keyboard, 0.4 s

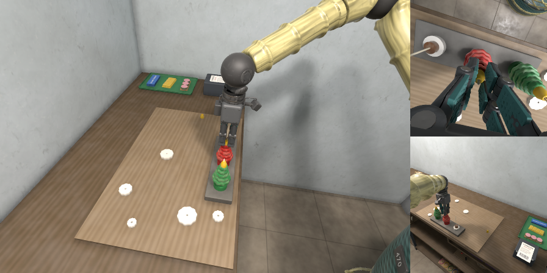R 94 462 552, -1 100 0, -15 0 -99, 13. Camera 607, 3 64 77, 100 -5 0

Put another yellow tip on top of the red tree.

> f1 w1 z14
